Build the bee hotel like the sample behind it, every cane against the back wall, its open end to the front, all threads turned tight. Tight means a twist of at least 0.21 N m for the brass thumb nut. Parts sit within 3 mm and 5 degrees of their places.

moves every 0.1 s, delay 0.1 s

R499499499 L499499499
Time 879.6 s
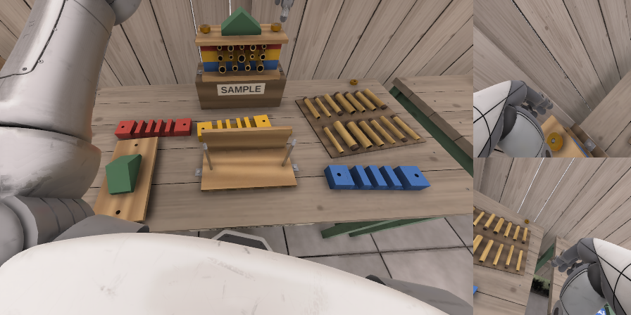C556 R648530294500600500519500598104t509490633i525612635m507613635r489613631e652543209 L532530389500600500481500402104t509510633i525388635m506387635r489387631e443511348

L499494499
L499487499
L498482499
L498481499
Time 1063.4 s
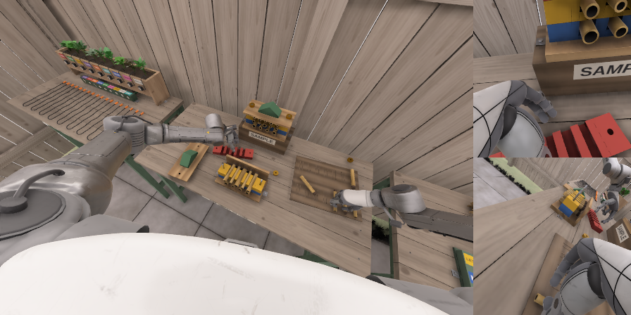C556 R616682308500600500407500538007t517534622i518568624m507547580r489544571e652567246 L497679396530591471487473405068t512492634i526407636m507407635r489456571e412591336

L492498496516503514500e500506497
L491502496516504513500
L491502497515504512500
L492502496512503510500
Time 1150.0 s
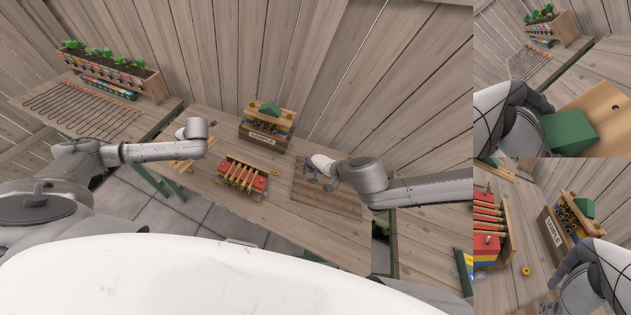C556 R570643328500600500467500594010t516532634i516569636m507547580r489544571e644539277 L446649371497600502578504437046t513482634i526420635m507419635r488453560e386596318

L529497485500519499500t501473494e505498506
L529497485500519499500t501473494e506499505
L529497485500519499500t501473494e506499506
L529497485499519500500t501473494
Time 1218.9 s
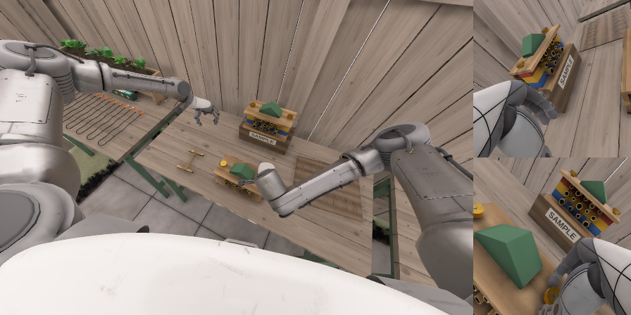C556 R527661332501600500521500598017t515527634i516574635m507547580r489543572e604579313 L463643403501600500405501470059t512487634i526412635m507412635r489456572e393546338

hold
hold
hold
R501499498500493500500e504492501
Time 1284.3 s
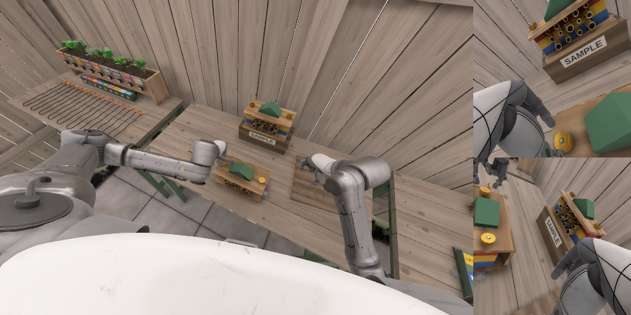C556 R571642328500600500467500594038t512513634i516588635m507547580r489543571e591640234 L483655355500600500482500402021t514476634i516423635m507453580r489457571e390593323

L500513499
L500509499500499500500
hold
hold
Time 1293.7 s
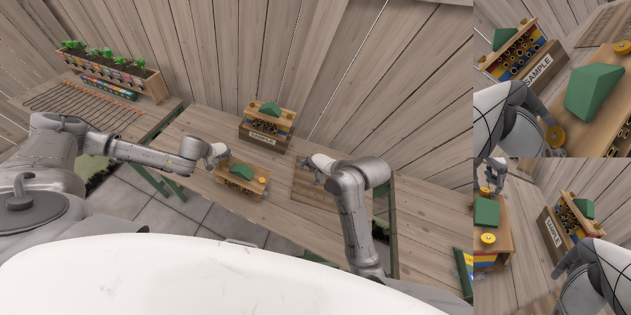C556 R571642328500600500467500594038t512513634i516588635m507547580r489543571e592640234 L483661355500600500426500432020t514475634i517424635m506453580r489456571e383579325

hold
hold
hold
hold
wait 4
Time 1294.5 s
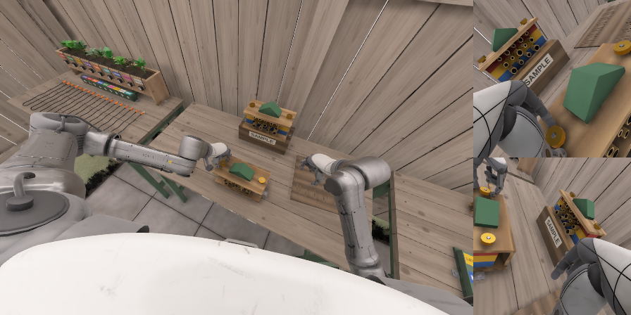C556 R571642328500600500467500594038t512513634i516588635m507547580r489543571e592640234 L483661355500600500426500432020t514475634i517424635m506453580r489456571e383579325

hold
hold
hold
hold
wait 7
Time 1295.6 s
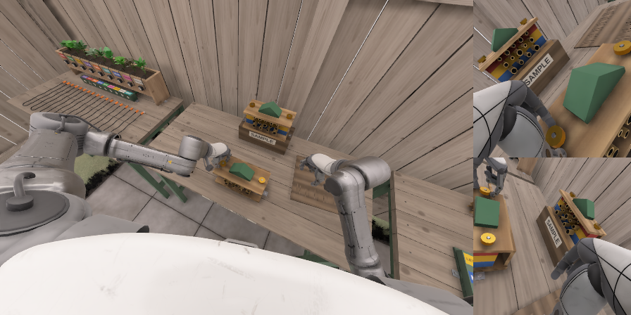C556 R571642328500600500467500594038t512513634i516588635m507547580r489543571e592640234 L483661355500600500426500432020t514475634i517424635m506453580r489456571e383579325

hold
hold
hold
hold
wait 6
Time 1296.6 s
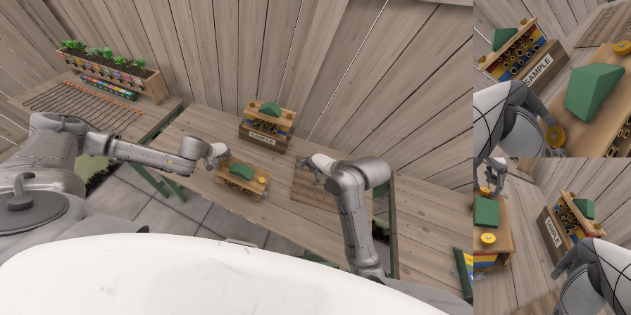C556 R571642328500600500467500594038t512513634i516588635m507547580r489543571e592640234 L483661355500600500426500432020t514475634i517424635m506453580r489456571e383579325

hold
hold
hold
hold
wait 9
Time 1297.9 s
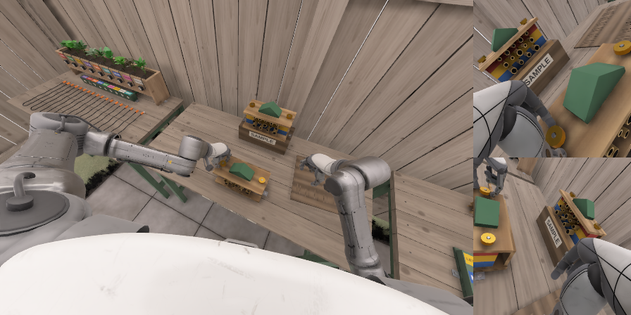C556 R571642328500600500467500594038t512513634i516588635m507547580r489543571e592640234 L483661355500600500426500432020t514475634i517424635m506453580r489456571e383579325

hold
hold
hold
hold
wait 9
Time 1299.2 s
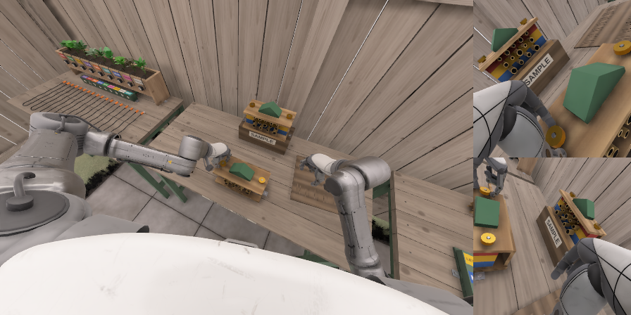C556 R571642328500600500467500594038t512513634i516588635m507547580r489543571e592640234 L483661355500600500426500432020t514475634i517424635m506453580r489456571e383579325

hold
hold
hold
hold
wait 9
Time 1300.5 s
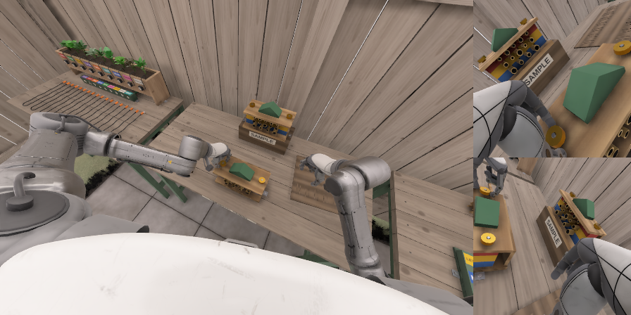C556 R571642328500600500467500594038t512513634i516588635m507547580r489543571e592640234 L483661355500600500426500432020t514475634i517424635m506453580r489456571e383579325

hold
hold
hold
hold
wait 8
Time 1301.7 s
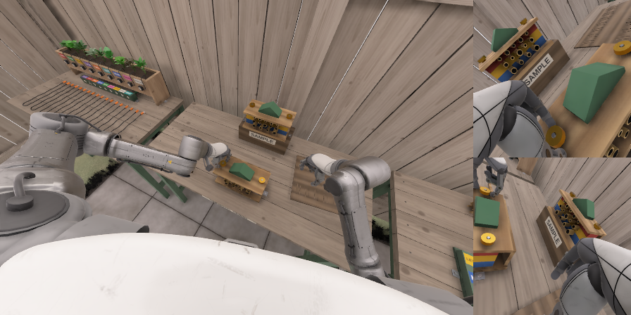C556 R571642328500600500467500594038t512513634i516588635m507547580r489543571e592640234 L483661355500600500426500432020t514475634i517424635m506453580r489456571e383579325

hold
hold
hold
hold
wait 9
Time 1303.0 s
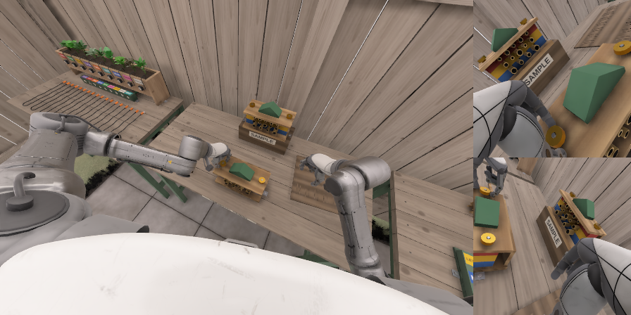C556 R571642328500600500467500594038t512513634i516588635m507547580r489543571e592640234 L483661355500600500426500432020t514475634i517424635m506453580r489456571e383579325

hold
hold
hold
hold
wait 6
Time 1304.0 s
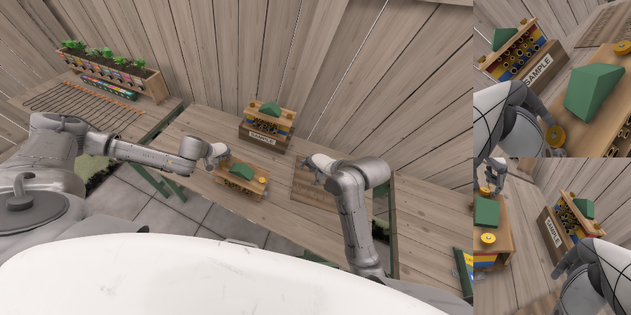C556 R571642328500600500467500594038t512513634i516588635m507547580r489543571e592640234 L483661355500600500426500432020t514475634i517424635m506453580r489456571e383579325

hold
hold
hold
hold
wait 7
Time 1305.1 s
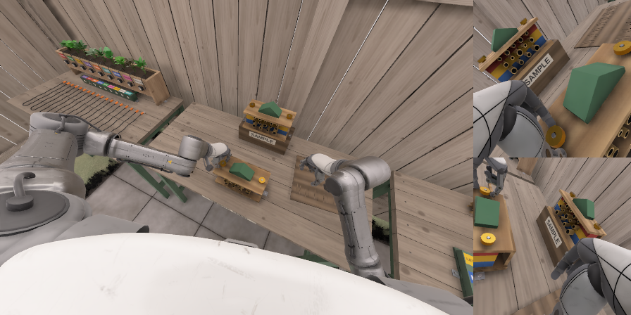C556 R571642328500600500467500594038t512513634i516588635m507547580r489543571e592640234 L483661355500600500426500432020t514475634i517424635m506453580r489456571e383579325

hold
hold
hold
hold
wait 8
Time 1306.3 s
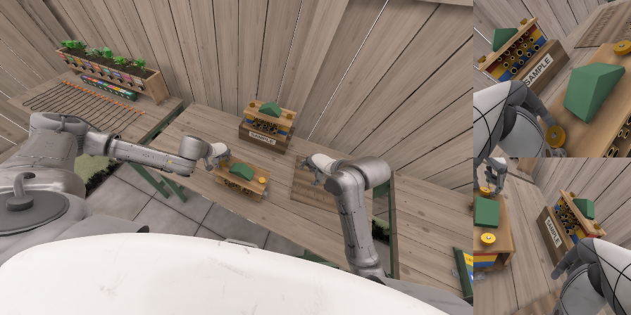C556 R571642328500600500467500594038t512513634i516588635m507547580r489543571e592640234 L483661355500600500426500432020t514475634i517424635m506453580r489456571e383579325

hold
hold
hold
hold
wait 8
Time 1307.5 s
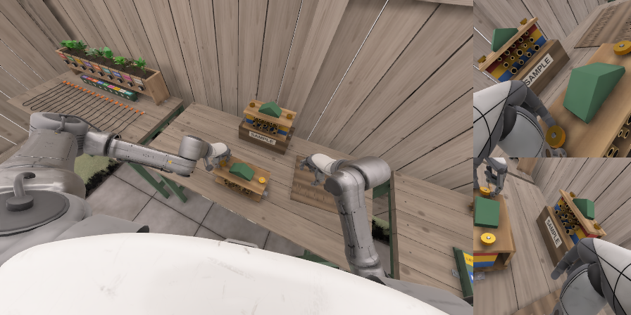C556 R571642328500600500467500594038t512513634i516588635m507547580r489543571e592640234 L483661355500600500426500432020t514475634i517424635m506453580r489456571e383579325

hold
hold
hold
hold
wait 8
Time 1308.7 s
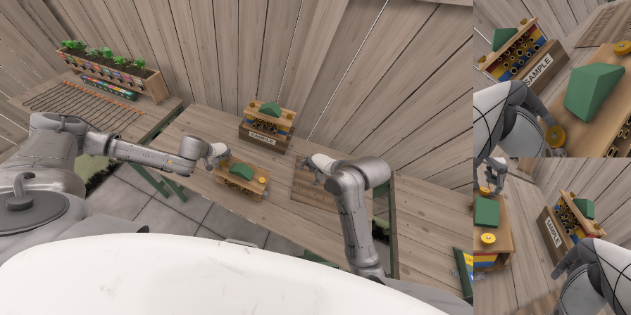C556 R571642328500600500467500594038t512513634i516588635m507547580r489543571e592640234 L483661355500600500426500432020t514475634i517424635m506453580r489456571e383579325

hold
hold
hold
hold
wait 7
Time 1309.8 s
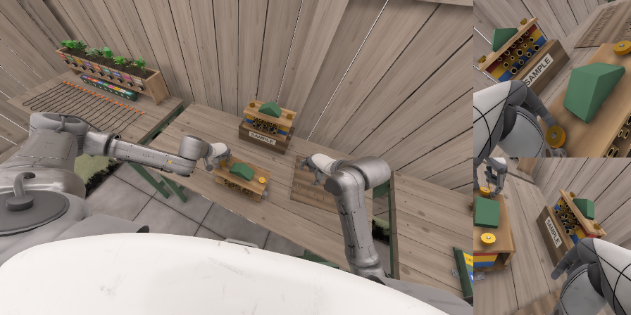C556 R571642328500600500467500594038t512513634i516588635m507547580r489543571e592640234 L483661355500600500426500432020t514475634i517424635m506453580r489456571e383579325

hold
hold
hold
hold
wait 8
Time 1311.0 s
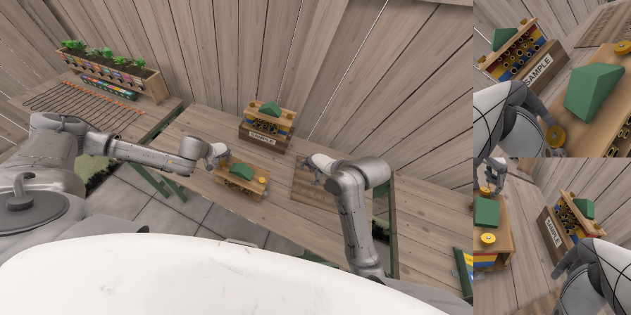C556 R571642328500600500467500594038t512513634i516588635m507547580r489543571e592640234 L483661355500600500426500432020t514475634i517424635m506453580r489456571e383579325

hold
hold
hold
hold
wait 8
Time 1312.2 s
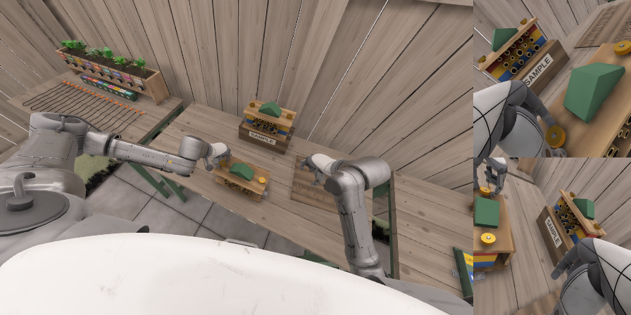C556 R571642328500600500467500594038t512513634i516588635m507547580r489543571e592640234 L483661355500600500426500432020t514475634i517424635m506453580r489456571e383579325

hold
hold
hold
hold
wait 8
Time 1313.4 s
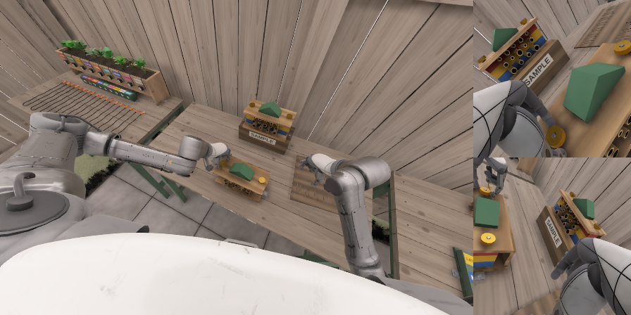C556 R571642328500600500467500594038t512513634i516588635m507547580r489543571e592640234 L483661355500600500426500432020t514475634i517424635m506453580r489456571e383579325

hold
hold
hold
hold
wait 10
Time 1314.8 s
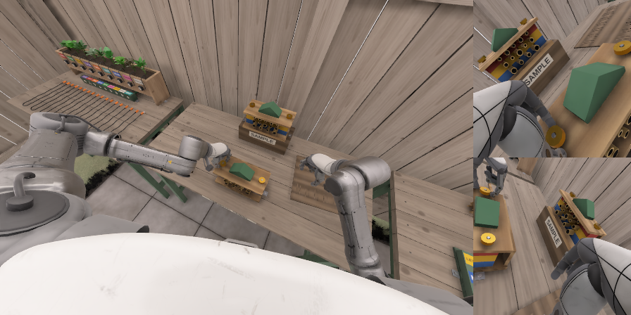C556 R571642328500600500467500594038t512513634i516588635m507547580r489543571e592640234 L483661355500600500426500432020t514475634i517424635m506453580r489456571e383579325

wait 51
L501499500500498500500
L501499500500492500500
L501499500500483500500
L501499499500476500500
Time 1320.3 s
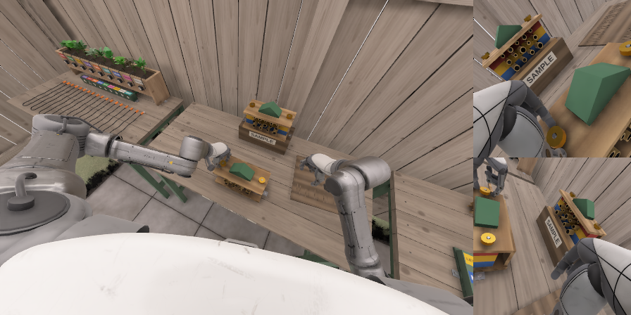C556 R571642328500600500467500594038t512513634i516588635m507547580r489543571e592640234 L483661355500600500432500427020t514475634i517424635m506453580r489456571e383580324

L501499498500473500500e512524497
L500499498501473501500
L500499499501478501500
L501500499501483500500i500501500
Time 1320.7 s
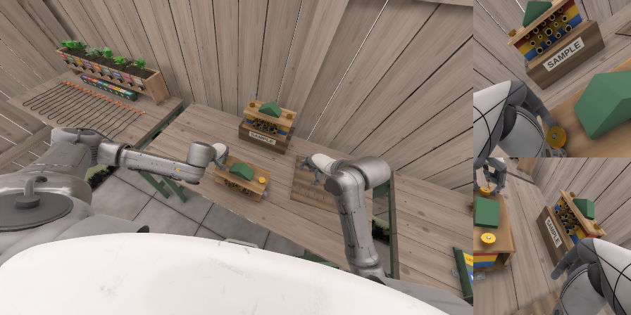C556 R571642328500600500467500594038t512513634i516588635m507547580r489543571e592640234 L483661355500600500463500407020t514475634i517424635m506453580r489456571e387589323

L501499499501491500500t501497501i500504500
L500499499
L500499499500500501500t501496500i500505500
Lt501495500i500505500
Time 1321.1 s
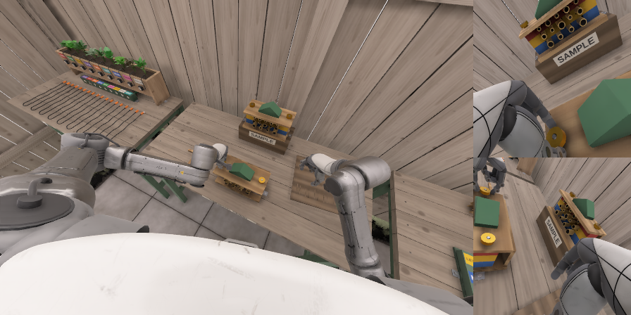C556 R571642328500600500467500594038t512513634i516588635m507547580r489543571e592640234 L483661355500600500473500404016t515472634i517427635m506453580r489456571e389594322

Lt501495500i500505500
Lt500499500i500501500
Lt501484495i502516495m500500498r500500499
Lt503468487i505531486m500500496r500500497
Lt505457480i508541478
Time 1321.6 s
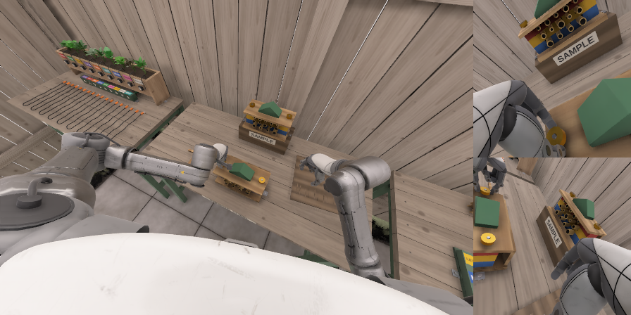C556 R571642328500600500467500594038t512513634i516588635m507547580r489543571e592640234 L483661355499600500473500404011t515470634i517431635m506453579r489456570e389594322

Lt505459481m500500497r500500497
Lt505458480m500500497r500500497
Lt505459480i508540479m500500497r500500497
L500499499t505459480m500500497r500500497
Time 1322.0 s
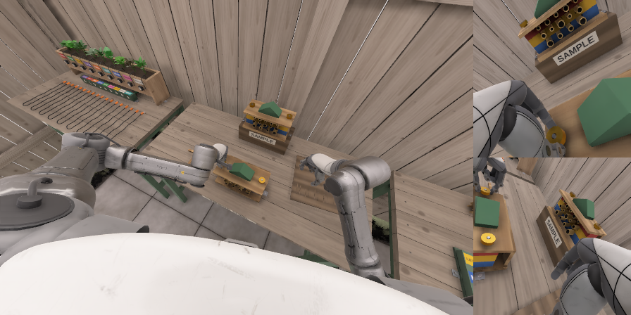C556 R571642328500600500467500594038t512513634i516588635m507547580r489543571e592640234 L483661355499600500474500404010t515468634i517431635m507453575r489456566e390594322

Lt505459480m500500497r500499497
L500499499500501500500t505459480m500500497r500499497
L500499499500508500500t505459480m500500497r500499497
L500499499500515500500t505459480m500500497r500499498e491484503
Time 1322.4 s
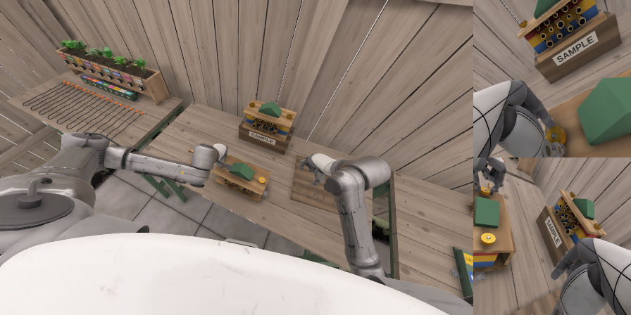C556 R571642328500600500467500594038t512513634i516588635m507547580r489543571e592640234 L483661355499600500472500404010t516468634i516431635m507453571r489455563e389594322

L500499499500520500500t505459480m500499498r500499498
L500499500500521500500t504460481i508542478m500499498r500499499
L500499500500521499500t504460481r500499499
L501499500500520499500t504460481m500499499
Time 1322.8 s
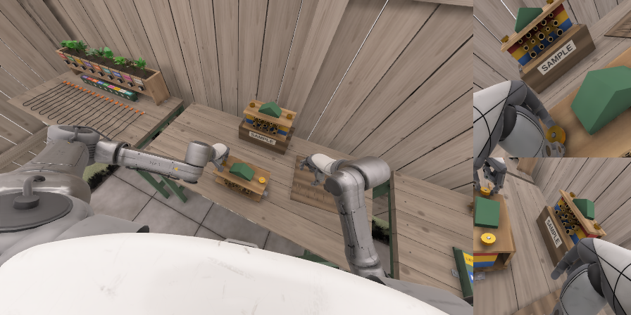C556 R571642328500600500467500594038t512513634i516588635m507547580r489543571e592640234 L483661355499600501448500415010t516468634i516430635m507452568r489454560e386587323

L501499500500513500500t504460481
L501499500499506500500t504460481
Lt504460481
Lt504460481
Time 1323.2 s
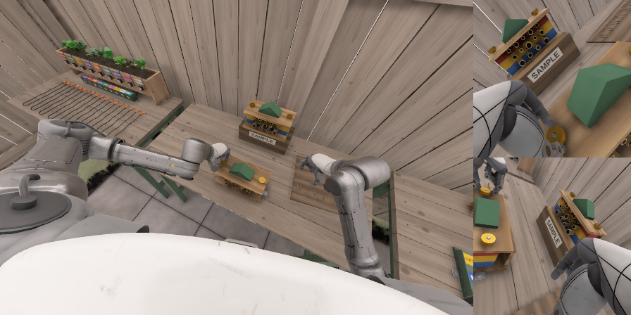C556 R571642328500600500467500594038t512513634i516588635m507547580r489543571e592640234 L483661355499600500436500423011t516467634i516430635m507451568r489454560e384583324

L500499499500500500500t504460481
Lt504460481
Lt504461481
L501499499t504461481
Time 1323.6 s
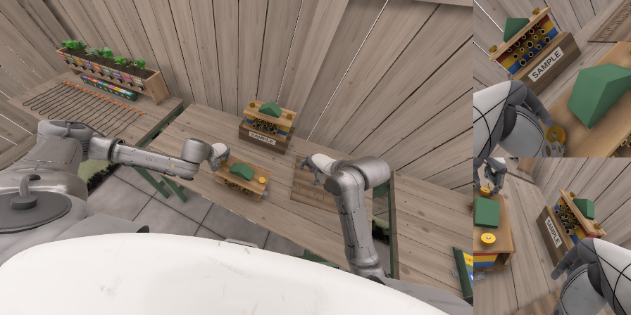C556 R571642328500600500467500594038t512513634i516588635m507547580r489543571e592640234 L483661355500600500437500422011t516467634i516430635m507451568r489454560e384583323

L500499499500500500500t504461481
Lt504461481
Lt503461481i509543477
Lt503461481
Lt502462483i508541479
Lt501481494i504521493
Lt500501500i500500501
Li500499500
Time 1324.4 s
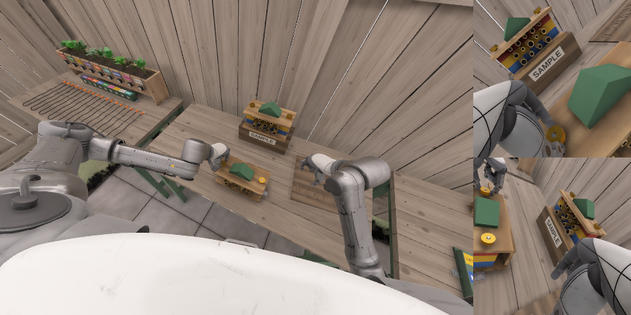C556 R571642328500600500467500594038t512513634i516588635m507547580r489543571e592640234 L483661355500600500438500421011t516467634i516430635m507451568r489454560e383584323

hold
Lt500500499i500500499
Lt500501500i500499500
Lt499505500i500496500m500500501r500501501
Lt499506500i500495500m500501506r500502505
